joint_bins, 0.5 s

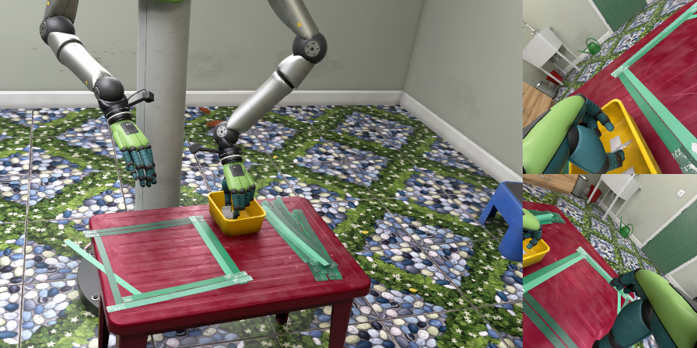R joints 11 10 -57 84 16 -37 -1, 380 111 660, 7 12 -99, 56 81 14, 96, tips 15 -13 123, 21 104 125, 4 106 125, -12 107 122, -28 103 103. L joints -5 41 -66 81 146 63 -49, 252 331 527, 9 8 -99, -77 -63 -12, 20, tips 15 -20 124, 16 -65 124, 7 -43 71, -10 -40 63, -22 -39 57. Camera 1604 680 1397, -87 -18 -47, -26 96 11

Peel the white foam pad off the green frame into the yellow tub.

128 128 128 128 128 128 128 255 128 128 128 128 128 128 128 128 128 128 128 128 128 128 128 129 123 128 119 122 126 132 36 128 126 128 128 130 128 128 128 127 128 128 127 128 127 126
